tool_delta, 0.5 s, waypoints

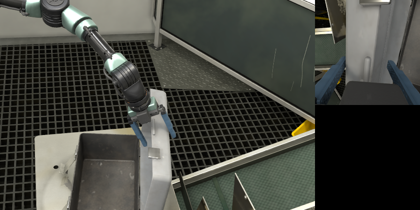R 74 960 1069, 43 90 1, -90 43 -2, 80. Camera 1253, 5 62 79, 100 -7 0

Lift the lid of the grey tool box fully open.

R501472528515500500500
